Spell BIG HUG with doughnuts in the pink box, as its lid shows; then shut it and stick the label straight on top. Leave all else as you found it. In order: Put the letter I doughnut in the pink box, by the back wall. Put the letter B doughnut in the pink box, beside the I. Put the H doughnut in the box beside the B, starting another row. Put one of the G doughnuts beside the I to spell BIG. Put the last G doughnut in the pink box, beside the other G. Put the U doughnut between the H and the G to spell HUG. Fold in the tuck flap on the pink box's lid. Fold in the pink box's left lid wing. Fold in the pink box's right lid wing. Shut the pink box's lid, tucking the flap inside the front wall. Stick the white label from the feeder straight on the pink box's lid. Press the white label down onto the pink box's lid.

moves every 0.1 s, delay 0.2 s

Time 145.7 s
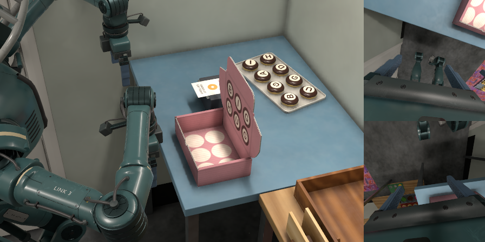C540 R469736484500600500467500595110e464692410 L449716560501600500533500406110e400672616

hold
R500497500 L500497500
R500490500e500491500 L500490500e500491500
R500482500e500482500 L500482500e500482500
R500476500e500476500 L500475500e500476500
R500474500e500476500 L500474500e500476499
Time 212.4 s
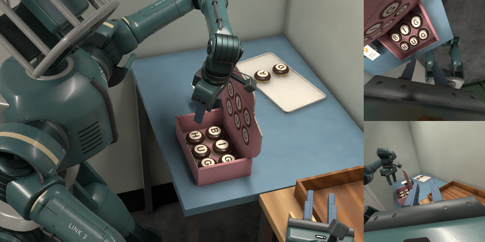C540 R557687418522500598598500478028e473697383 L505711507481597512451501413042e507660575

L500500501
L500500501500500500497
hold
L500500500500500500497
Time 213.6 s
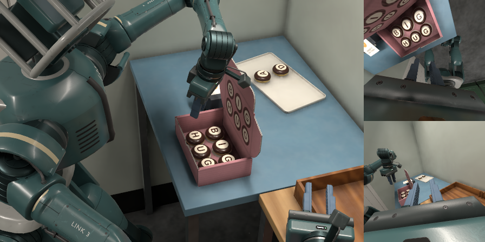C540 R557688425517500599599500483028e475697387 L500712512480597511456501410027e499660580

B467490575
B466489576
B467489573
B470491565
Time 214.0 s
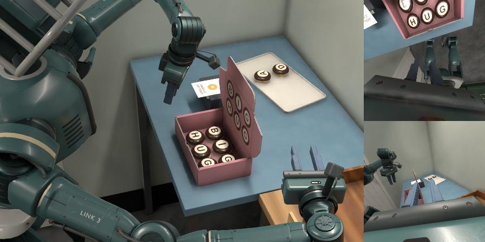C540 R554687453497500600600500503028e481697399 L481712527479597506474501403027e467660593

B475492556
B481494544
B487496530
B494499514
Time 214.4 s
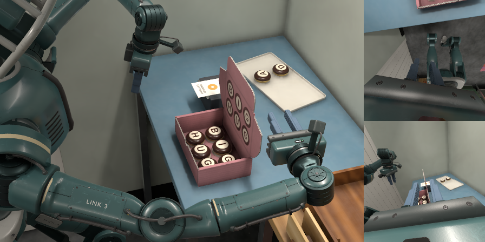C540 R545687480478500597597500522028e484697413 L459712538478597502493501400027e432660600

hold
hold
hold
hold
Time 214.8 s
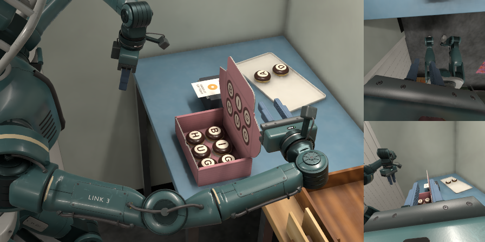C540 R541687487472500596596500528028e484697417 L453712540478597501499501400027e422660601

hold
hold
L508500504497504498500
L518500510493510495500
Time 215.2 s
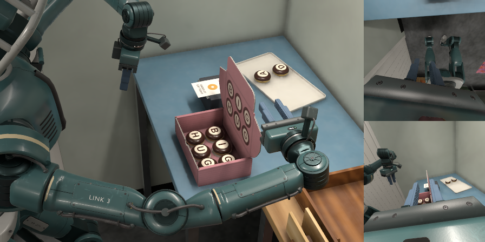C540 R542687487473500596596500527028e484697416 L453712540478597501499501400027e423660601

L532500518489517491500
L543500523485523487500
L551499527483528484500e491517510
L555498530483531482500e495516507
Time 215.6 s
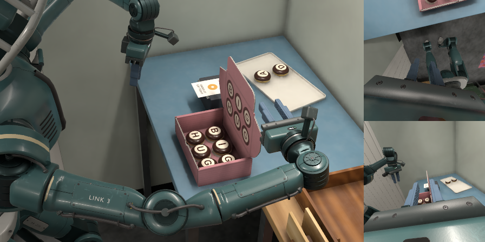C540 R542687487473500596596500527028e484697416 L463711545486599493481490402027e421663603

L557497530484531481500e501516503
L558496530485531480500e507516499
L559494530486531478500e514514494
L558494529487530477500
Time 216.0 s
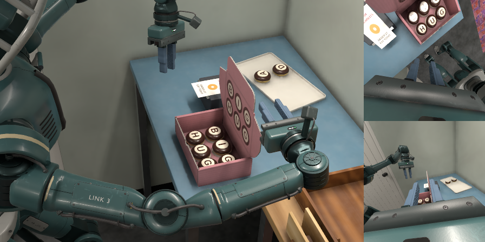C540 R542687487473500596596500527028e484697416 L486710557502596471438478424027e419670606

L555498526489526478500
L550503520491522481500
L538507510494516486500
L525509502497511491500
